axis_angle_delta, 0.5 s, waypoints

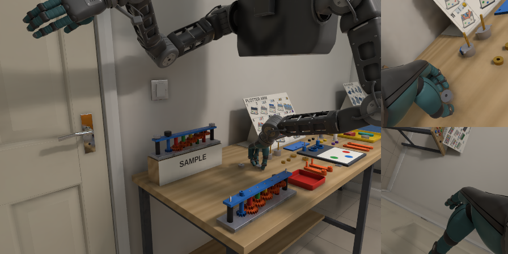R 744 -135 534, 53 -72 -44, 75 64 -15, 96, tips 15 -12 123, 21 106 124, 4 106 125, -13 107 122. L 2 -67 16, 0 0 -100, 34 94 0, 36, tips 15 -21 124, 24 -73 125, 6 -73 125, -10 -40 66. Base. Camera 923 579 451, -62 -75 -23, -77 64 -2

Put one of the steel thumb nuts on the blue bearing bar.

right position: 0.0 0.0 0.0
left position: 0.1 0.0 0.0; gripper: 2.4; thumb: 0.0 -0.7 0.0; index: 0.0 0.8 0.0; middle: 0.0 0.8 0.0; ring: 0.0 0.0 0.1
base: 0.0 0.0 0.0
